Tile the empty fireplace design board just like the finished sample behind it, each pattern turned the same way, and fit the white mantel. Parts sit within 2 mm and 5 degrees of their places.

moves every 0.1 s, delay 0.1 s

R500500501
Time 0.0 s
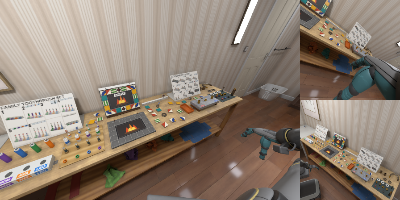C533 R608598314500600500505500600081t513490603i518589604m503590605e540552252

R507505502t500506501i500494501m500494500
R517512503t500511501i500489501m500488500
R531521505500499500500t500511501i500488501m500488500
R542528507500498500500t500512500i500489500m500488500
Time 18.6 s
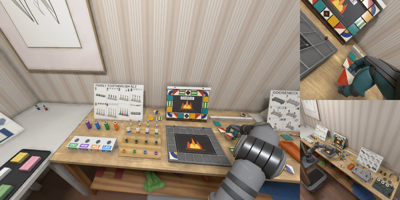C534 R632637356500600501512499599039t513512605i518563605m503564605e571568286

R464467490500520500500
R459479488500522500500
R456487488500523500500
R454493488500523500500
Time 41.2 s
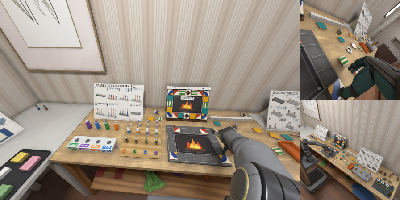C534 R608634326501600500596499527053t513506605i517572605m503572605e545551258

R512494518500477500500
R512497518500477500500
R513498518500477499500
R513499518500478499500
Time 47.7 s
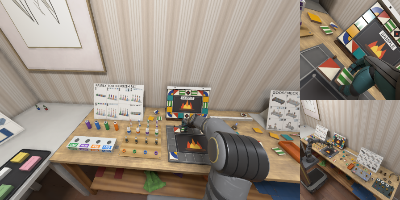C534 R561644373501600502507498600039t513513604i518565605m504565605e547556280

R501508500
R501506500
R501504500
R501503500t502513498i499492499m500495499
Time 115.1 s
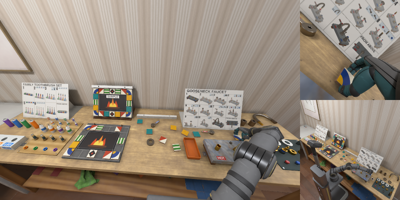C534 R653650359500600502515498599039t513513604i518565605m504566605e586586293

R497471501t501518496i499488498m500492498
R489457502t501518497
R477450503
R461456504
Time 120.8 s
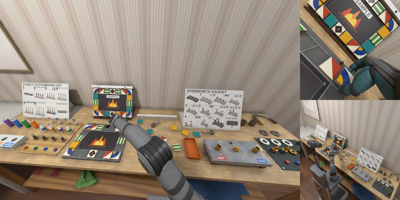C534 R454645376501600502507498600039t513513604i517565605m503565605e504577292

R500503500
R500502500t500514498i500491499m500495499
R501502500t500505500i500497500m500498500
Rt500499500i500501500m500501500
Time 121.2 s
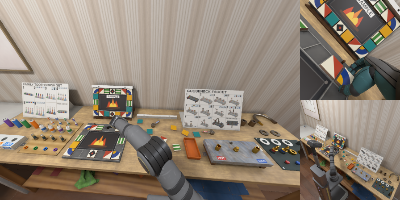C534 R454647376501600502506498600039t513513605i517565605m503565605e504577292

Rt500499500i500501500m500501500
Rt500499500i500502500m500502500
Rt500498500i500502500m500503500
Rt500494500i500506500m500506500
Ri500505500m500505500
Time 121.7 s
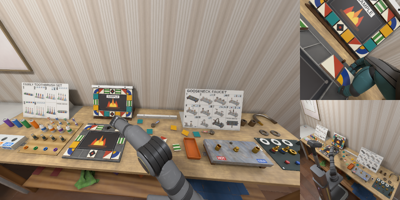C534 R454647376501600502506498600047t513509605i517568605m503569605e504577292

Rt500497500
hold
R502492500
R504479500
R514468501500501500500
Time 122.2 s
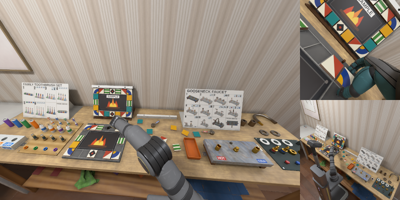C534 R454646376501600502506498600053t513506605i517572605m503572605e505576292

R531464502
R548469503500502500500
R560478504500503500500
R566487504500504500500
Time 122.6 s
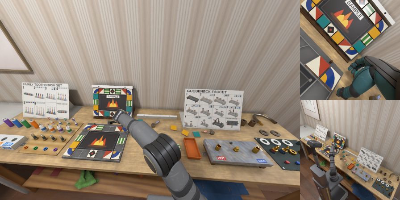C534 R465635377501600502507498600053t513506605i517572605m503572605e513567288

R568494504
R568497503500503500500
R569499503500503500500
R569500504499504500500
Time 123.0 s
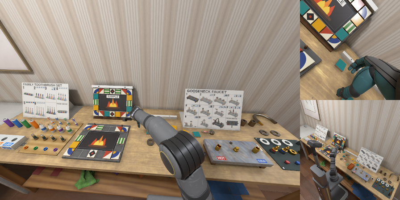C534 R486633378500600502511498599053t513506605i517572605m503572605e521562285

R569500504499503500500
R568500504500503500500
R568500504500503500500
R568501504500504500500
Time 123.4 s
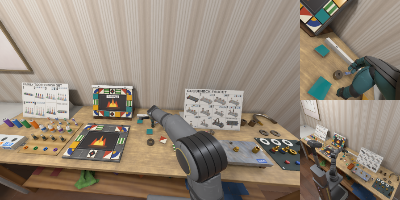C533 R513634379500600502514498599053t513506605i517572605m503572605e532558281

R568503504
R565508504500503500500
R559514503
R546520502500502500500
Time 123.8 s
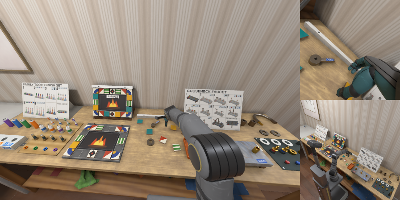C533 R533635380500600502518498598053t513506605i517572605m503572605e537558281

R529523501
R514519501
R505511501
hold
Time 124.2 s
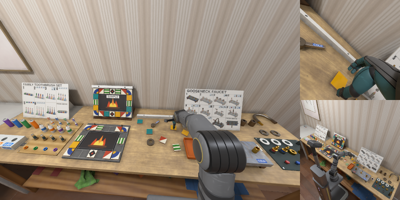C533 R546643381500600502519498598053t513506605i517572605m503572605e541559285

R501501500
hold
hold
R500505501
R500511502
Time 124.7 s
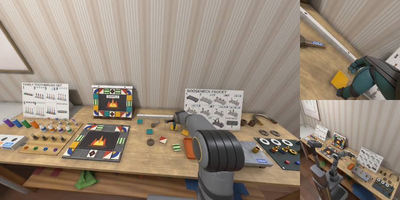C533 R546643381500600502519498598053t513506605i517572605m503572605e541559285

R500516502
R500516501500501499500
R500514500
R500510500t500503500i500497500m500497500
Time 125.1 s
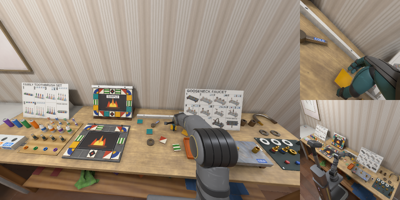C533 R546649381501600502520498598053t513506605i517572605m503572605e539561288

R501507500t500508500i500495500m500495500
Rt500510500
R501501501t500504500i500495500m500495500
Rt500503500i500495500m500495500
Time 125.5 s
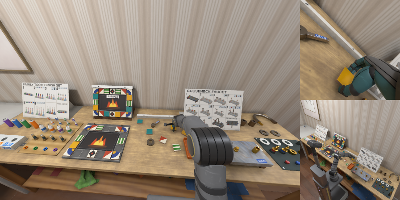C533 R546651381501600502520498598042t513513605i517567605m503567605e539562289

Ri500498500m500499500
Rt500510498i500496499m500498499
Rt501517497i500492499m500497499
Rt501519496i500490498m500495498
Rt501518496i500488498m500493498
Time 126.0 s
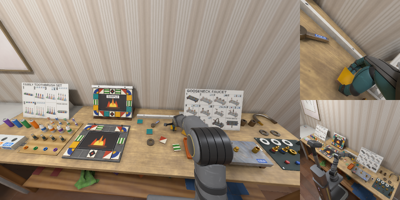C533 R546651382501600502520498598039t513515604i518566605m503567605e539562289

R500492500i500487498
R500478499500499500500
R493465495500496501500m501493499
R483459486499490500500
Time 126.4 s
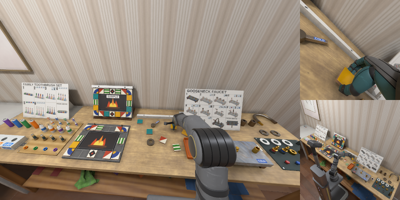C533 R545645381501600502519498598039t513515604i518566605m503567605e540560286

R472463479499484500500
R466473474500479500500
R463484473500477501500
R463492472500476501500
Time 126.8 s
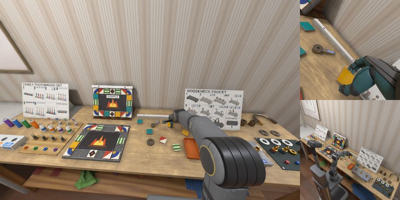C533 R536635374500600502500498600039t513515604i518566605m504566605e542556278

R462496473500476500500
R462498473500476500500
R461499474500476500500
R460499476499476501500
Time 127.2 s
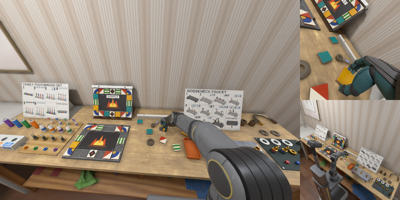C533 R523634364500600502471498596039t513515604i518566605m504566605e542554270

R458499480499476501500
R456499483499476500500t502518496i499488498
R455500487500476500500
R455500490500476500500
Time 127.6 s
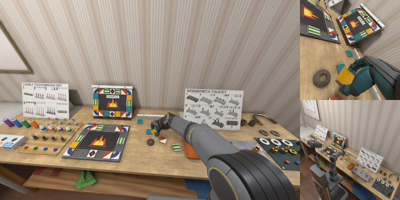C533 R508633357499600501445498584039t513515604i518566605m504566605e541553267

R454500494500476501500
R453499498500476501500
R454499502500476501500
R454499505500476501500
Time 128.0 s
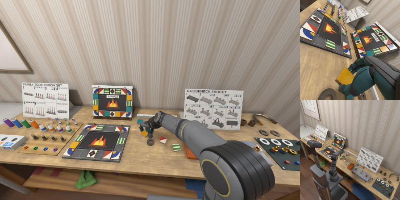C533 R489633355499600501421498561039t513515604i518566605m504566605e540555275

R454500508500476500500
R454500510500476500500
R455502511500476500500
R455503512500476501500
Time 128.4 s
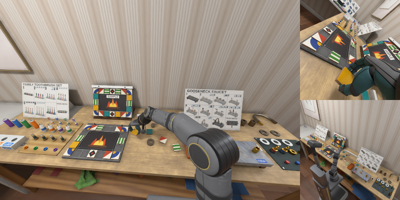C533 R473634358499600500406499535039t513515604i518566605m504566605e537561288

R455507512500477501500
R455513512500480501500
R462518510500485501500
R475522507500491501500
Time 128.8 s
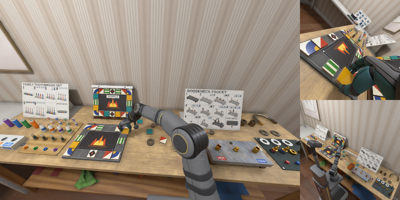C533 R457638362498600499401498511039t513515604i518566605m504566605e530573301

R487519503
hold
R499504500501500500500
hold
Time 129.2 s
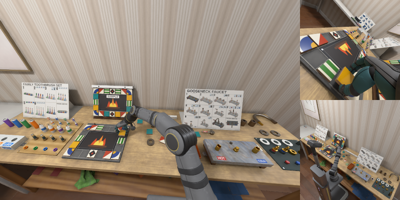C534 R453642363498600499400498508039t513515604i518566605m504566605e527575305

hold
hold
R502503501
R502508501
R502511501
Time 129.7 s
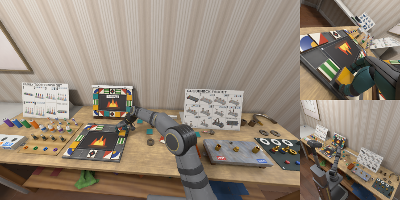C534 R453643364498600500400498508039t513515604i518566605m504566605e527576305

R501510501
R501507501
R501505500
R501503500
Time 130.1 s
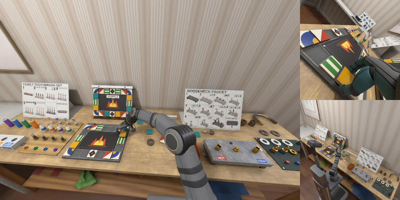C534 R453646364498600500400498508039t513515604i518566605m504566605e527577306

R501502500t501514498i500491499m500495499e497500499
R501502500t500505500i500497500m500498500
Rt500499500i500501500m500501500
Rt500499500i500501500
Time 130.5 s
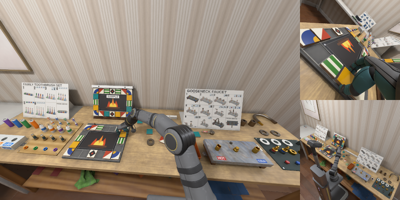C534 R453647364498600500400498508040t513514605i518566605m504566605e526577306

Rt500498500i500502500m500502500
Rt500498500i500502500m500502500
Rt500494500i500505500m500506500
Rm500505500
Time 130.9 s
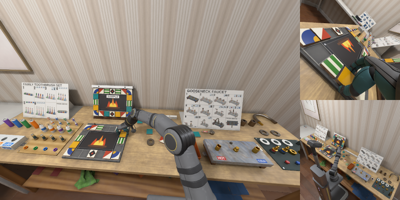C534 R454647364498600500400498508044t513512605i518568605m504569605e526577306

Ri500502500m500502500
hold
R501492500
R503480500
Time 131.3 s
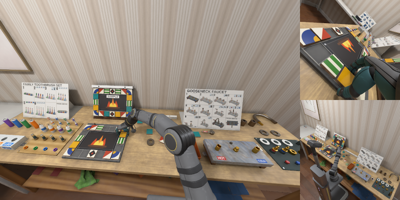C534 R454647364498600500400498508053t513507605i518572605m504573605e526577306

R513469501500503500500
R529464502500507500500
R546468502500511500500
R557477503500513500500
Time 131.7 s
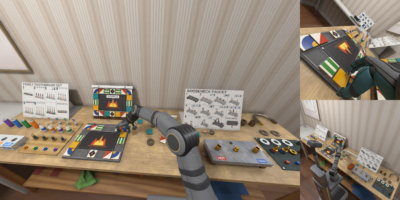C534 R459637364498600500401498513053t513507605i518572605m504572605e531570300

R563487503500514500500
R566494504500515500500
R567497504500515500500
R567499504500515500500
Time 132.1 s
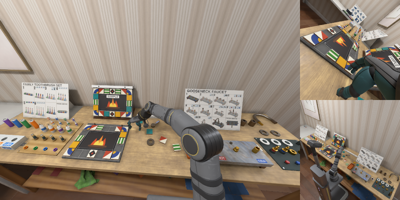C534 R481633365498600501405498530053t513507605i518572605m504572605e540562291

R566499503499515500500
R566500503499516499500
R566500503499515499500
R566500504500515499500
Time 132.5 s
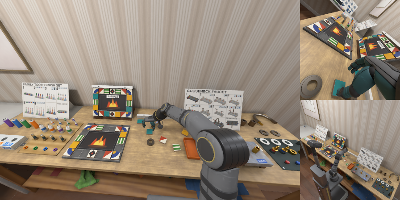C534 R504633367498600501412498547053t513507605i518572605m504572605e545558284

R566499504500512500500
R566500504500508500500
R566500504
R566501504
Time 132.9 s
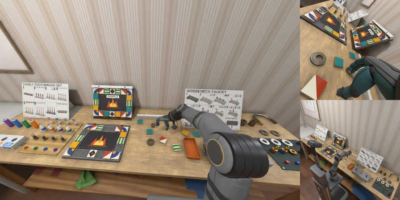C534 R527633368498600501419498558053t513507605i518572605m504572605e550557282

R566502504
R566504503
R562509503
R555515503
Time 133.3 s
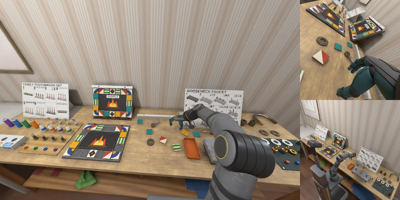C534 R550633369498600501419498559053t513507605i518572605m504572605e557560285

R542519503
R527522502
R514519501
hold
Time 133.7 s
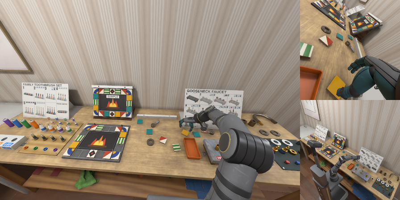C534 R564640370498600501419498559053t513507605i518572605m504572605e563564289

hold
hold
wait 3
R499500500
hold
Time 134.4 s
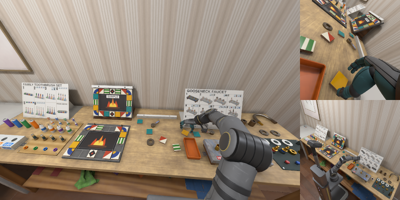C534 R565642370498600501419498559053t513507605i518572605m504572605e563565289

hold
hold
hold
R501505500500501500500
R501511500
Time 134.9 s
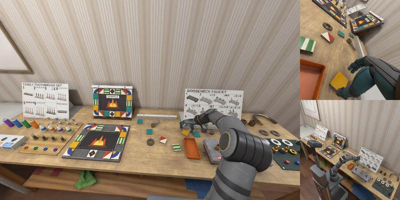C534 R565642370498600501419498559053t513507605i518572605m504572605e563565289

R501515500
R501516500
R500513500
R500511500t500503500i500497500m500497500
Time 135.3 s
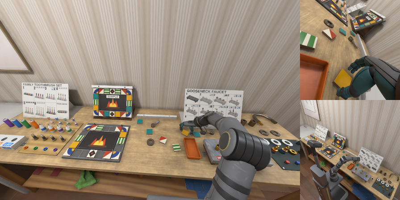C534 R565647370498600501420498559053t513507605i518572605m504572605e564566290

R500506500t500505500i500495500m500495500
R500504500i500495500m500495500
Rt499505500i500495500m500495500
Rt499504500i500495500m500495500
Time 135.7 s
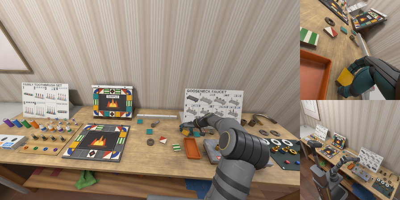C534 R565650370498600501420498559043t513511605i518567605m504567605e565567291

Rt500504500m500495500
Rt501505500m500499500
Rt501513498i500494499m500498499
R501497500t501519496i500490498m500496498
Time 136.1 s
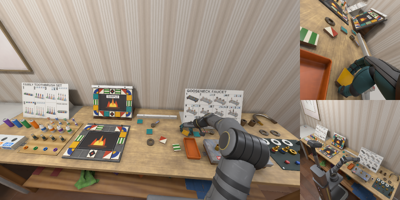C534 R565650370498600501420498559041t513512605i518565605m504566605e565567291

R500485500
R498470501t501518497i499487498m500492499
R488456503500502500500m500492499
R476451505500504500500
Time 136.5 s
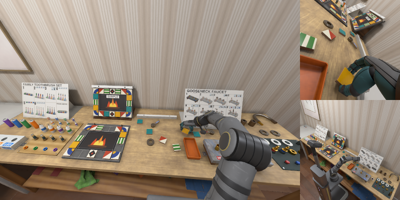C534 R564644370499600501420498560039t513514604i518565605m504565605e564565290

R460456508500507500500
R448467510500509500500
R439480512500511500500
R435489513500513500500
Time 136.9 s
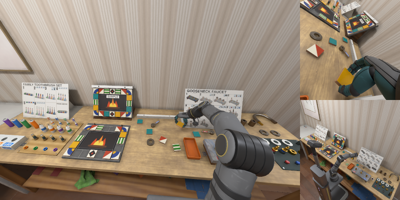C534 R550629373499600501425498566039t513513605i517564605m504565605e556560285

R433495514500513500500t502518497i500489498m500494499
R432498514500513500500
R432499514500513501500
R432500513500513501500
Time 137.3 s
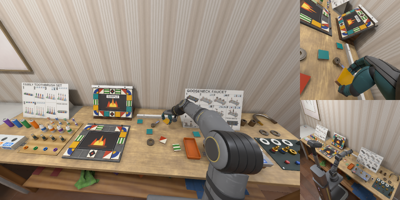C534 R524628378500600501438499579039t513513605i518564605m503565606e546558284

R433500511501514501500t501517497i500490498
R433500508501514500500
R432499502501514500500
R432499496500513500500
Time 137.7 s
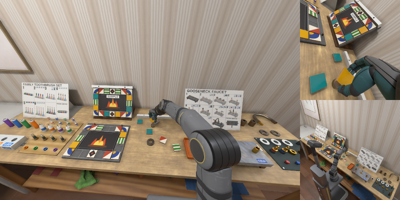C534 R500628381500600501452499588039t513513605i518564605m503565606e536559287

R433499487500513501500
R435499479500513501500
R438499471500514501500
R442499464500514500500
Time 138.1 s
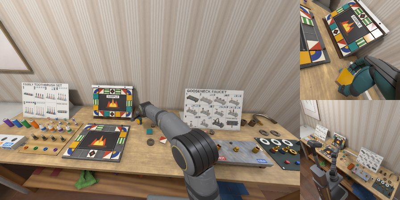C534 R479628377500600501464499593039t513513605i518564605m503565606e527560286

R446499459501514500500
R448499455501513500500
R450499453500513501500e473503477
R450499452500513501500
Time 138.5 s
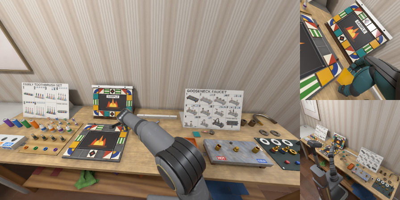C534 R458628360500600502482498598039t513513605i518564605m503565606e515561277

R451500452500513500500
R450502453500513500500
R451506453500513500500
R453511455500512500500
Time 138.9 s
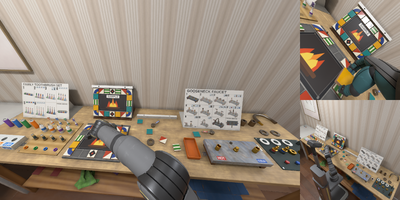C534 R442628346501600502496498600039t513513605i518564605m503565606e507563272

R459521460499510500500
R467529467499507501500
R479532479
R489529489500502501500
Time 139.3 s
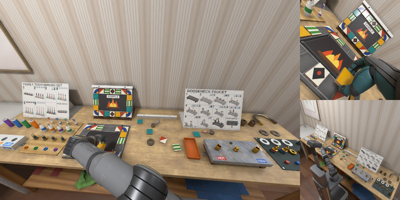C534 R428637332501600501508499600039t513513605i518564605m503565606e495572268

R496519496
hold
hold
hold
